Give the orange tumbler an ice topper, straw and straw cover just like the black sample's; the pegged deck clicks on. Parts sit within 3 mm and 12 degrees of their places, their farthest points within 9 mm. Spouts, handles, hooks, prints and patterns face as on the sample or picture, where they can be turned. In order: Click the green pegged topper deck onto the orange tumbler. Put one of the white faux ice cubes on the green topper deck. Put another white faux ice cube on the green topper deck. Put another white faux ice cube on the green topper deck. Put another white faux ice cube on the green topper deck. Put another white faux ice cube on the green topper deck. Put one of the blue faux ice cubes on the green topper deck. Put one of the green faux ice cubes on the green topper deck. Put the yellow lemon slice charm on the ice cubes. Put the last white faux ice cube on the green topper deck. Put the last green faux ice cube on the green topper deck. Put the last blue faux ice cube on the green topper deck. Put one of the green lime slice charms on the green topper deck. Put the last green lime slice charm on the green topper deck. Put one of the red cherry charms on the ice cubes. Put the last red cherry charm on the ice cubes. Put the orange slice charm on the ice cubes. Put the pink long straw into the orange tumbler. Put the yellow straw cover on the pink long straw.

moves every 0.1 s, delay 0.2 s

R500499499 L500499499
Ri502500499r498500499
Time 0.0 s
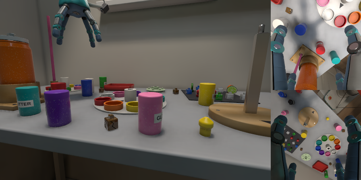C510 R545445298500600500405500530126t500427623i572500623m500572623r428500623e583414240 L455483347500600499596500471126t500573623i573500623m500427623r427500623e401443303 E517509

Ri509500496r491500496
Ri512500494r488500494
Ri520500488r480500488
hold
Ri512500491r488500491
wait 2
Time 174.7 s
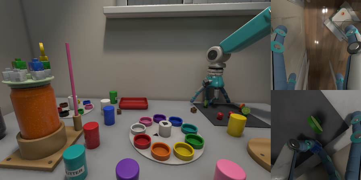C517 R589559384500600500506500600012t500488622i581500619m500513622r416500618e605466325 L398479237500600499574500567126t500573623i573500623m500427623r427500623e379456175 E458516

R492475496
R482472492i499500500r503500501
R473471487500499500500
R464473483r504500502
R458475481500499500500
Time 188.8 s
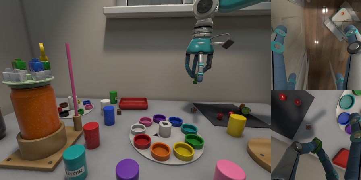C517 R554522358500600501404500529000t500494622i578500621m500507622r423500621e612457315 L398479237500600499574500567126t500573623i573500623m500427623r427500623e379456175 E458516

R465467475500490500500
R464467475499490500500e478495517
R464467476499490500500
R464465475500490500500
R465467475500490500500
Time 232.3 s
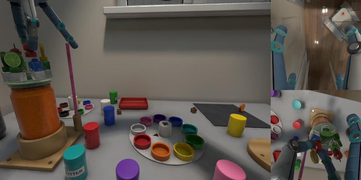C517 R450501310500600500422501562011t500489622i576500622m500513622r415500618e518461331 L398479237500600499574500567126t500573623i573500623m500427623r427500623e379456175 E458516

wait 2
R503499499499501500500
R505499500498503500500
R504501500497503500500
R502503500
R501504499
R501504499
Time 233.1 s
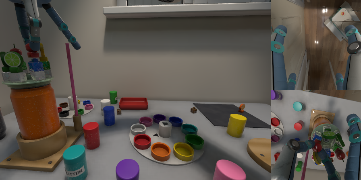C517 R451502310500600497424502564011t500489622i576500622m500513622r415500618e519461332 L398479237500600499574500567126t500573623i573500623m500427623r427500623e379456175 E458516

R501505499
R501507500
R500508500
R501508499m500473481
R501510499
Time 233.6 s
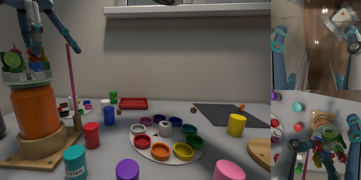C517 R451504310500600496424502565011t500489622i576500622m500513622r415500618e520463332 L398479237500600499574500567126t500573623i573500623m500427623r427500623e379456175 E458516

R501512500
R500499500t500519488
hold
R500500499500500500500
R501500499
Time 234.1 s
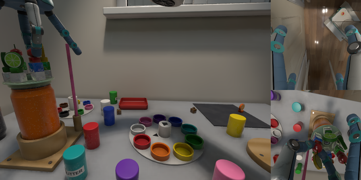C517 R451504310500600496424502565011t500489622i576500622m500513621r415500618e520463332 L398479237500600499574500567126t500573623i573500623m500427623r427500623e379456175 E458516

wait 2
R501499499t500512493m500482490
Rt500502499m500497499
Rt500499500m500501500
Rt500498500m500502500
R501499500t500497500m500503500
Rt500497500
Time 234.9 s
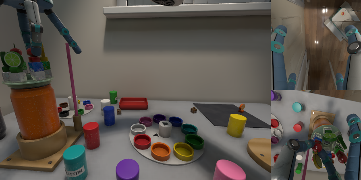C517 R451504310500600496424502565015t500487622i576500622m500515622r415500618e520463332 L398479237500600499574500567126t500573623i573500623m500427623r427500623e379456175 E458516

hold
R500498499t500497500i505500498r497500498
R500494499t500496501i512500493m500502501r494500496
R501488499i514500492
R502480500t500497501i513500492m500502501r496500497
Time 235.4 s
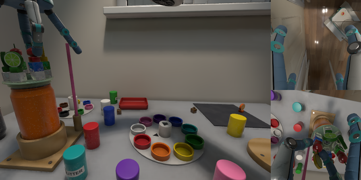C517 R451504310500600496424503565021t500483622i578500621m500518622r414500617e520463332 L398479237500600499574500567126t500573623i573500623m500427623r427500623e379456175 E458516

R505474501500501500500t500503500i511500491m500497500r492500493
R513475503500502500500t500503499i507500495m500496499r493500494e511484501
R523483506501503500500t500510495i501500499m500486493r496500497e522481505
R534496511501503500500t500502499i502500498m500497499r496500497e533489511
R543507514500504500500t500508497i498500501m500489495r499500499
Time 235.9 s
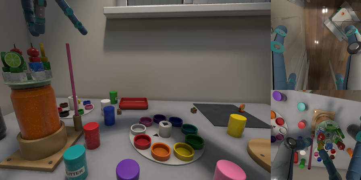C517 R455493311500600496425502566020t500483622i594500610m500516622r407500611e522457332 L398479237500600499574500567126t500573623i573500623m500427623r427500623e379456175 E458516

R547513516500504500500t500497503i502500498m500505504r498500498
R548515516500504500500t500502499i501500500m500496498r499500499
R549516516500504499500t500495502i502500498m500506503r497500498
R549516516500504499500t500497502i501500499m500505503r497500497
R549516516500504500500m500506503
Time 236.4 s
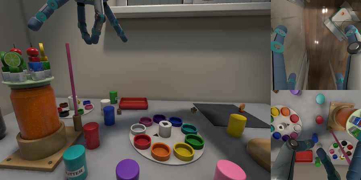C517 R479499319499600497430502572009t500488621i596500609m500510620r406500611e546457339 L398479237500600499574500567126t500573623i573500623m500427623r427500623e379456175 E458516

R549516516500504500500
R549516516500504499500
R548516516500504499500
R548516517501504500500
R549516517501504500500
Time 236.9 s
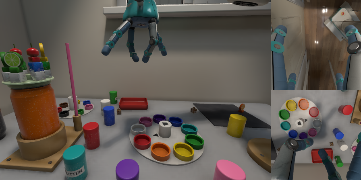C517 R506509329500600497436502577018t500484623i596500608m500516623r404500608e575462339 L398479237500600499574500567126t500573623i573500623m500427623r427500623e379456175 E458516

R549516516500504500500
R548516516500504500500
R548516516500504499500
R548515516500504499500
R549515516501504500500
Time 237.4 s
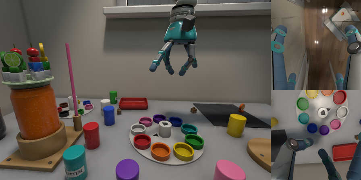C517 R533518338499600498442501582018t500484623i596500608m500516623r403500608e602460325 L398479237500600499574500567126t500573623i573500623m500427623r427500623e379456175 E458516

R549516516501504500500
R548516517500504500500
R548516517500504500500
R548516517500504499500e511494481
R548516516501504499500e508497486
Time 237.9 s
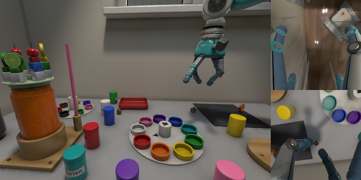C517 R560528348499600499449501586018t500484623i596500608m500516623r403500608e616454309 L398479237500600499574500567126t500573623i573500623m500427623r427500623e379456175 E458516

R548516516501504500500
R548516516500504500500
R548515516500504500500
R547516516501504500500
R546517516501504500500
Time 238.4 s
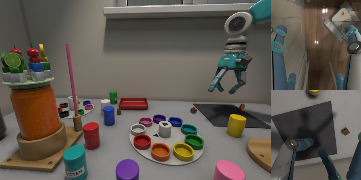C517 R587538357500600499456501590018t500484623i596500608m500516623r403500608e619451301 L398479237500600499574500567126t500573623i573500623m500427623r427500623e379456175 E458516

R542517515500503500500
R533516511500502499500
R523514508501502499500
R512510504
R505506501
